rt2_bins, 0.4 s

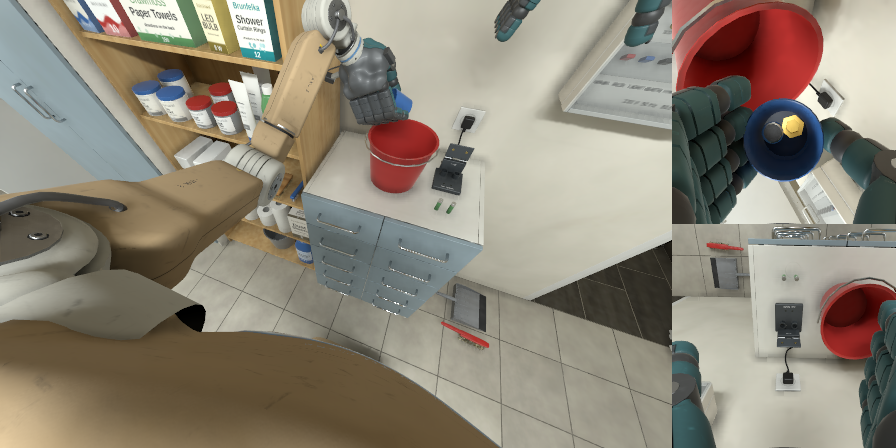R 670 -149 495, 1 0 -100, -1 100 0, 156, tips 0 -96 181, 43 93 184, 14 93 184, -14 93 184, -43 93 184. L 734 121 287, 48 -50 -72, 86 9 51, 56, tips 0 43 179, 43 -39 183, 14 -39 183, -14 -39 183, -43 -39 183. Camera 92 28 599, 54 22 -82, 37 -93 0

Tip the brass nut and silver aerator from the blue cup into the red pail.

0 128 128 128 128 128 128 0 128 128 128 128 128 128 128 128 128 128 128 128 128 128 128 127 128 127 128 128 128 187 128 128 128 128 128 128 128 128 128 128 128 128 128 128 128
